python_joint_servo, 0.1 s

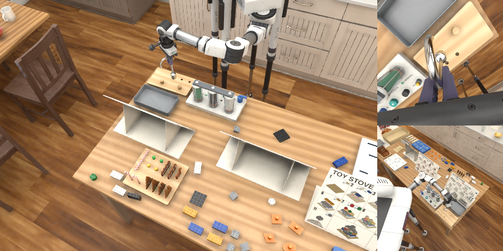R joints 37 107 85 97 73 92 -66, 265 -516 1054, 0 -1 -100, -93 -36 0, 10. Torso joints 662. Base. Camera 1521 -589 2249, -56 6 -82, 21 97 -8
arm.servo_j([0.645, 1.867, 1.486, 1.687, 1.278, 1.611, -1.150])
arm.gripper.move(0.010)
torso.move(0.662)
base.move(0.000, 0.000, 0.000)

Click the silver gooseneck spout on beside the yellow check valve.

arm.servo_j([0.510, 1.830, 1.407, 1.848, 1.284, 1.641, -0.848])
arm.gripper.move(0.000)
